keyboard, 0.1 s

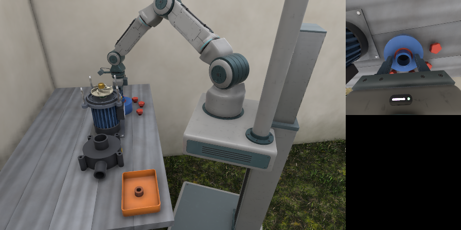R -272 564 1087, -1 100 -1, -10 0 99, 62. Base. Camera 1401, 1 52 85, 100 -2 0

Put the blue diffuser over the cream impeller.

> x28
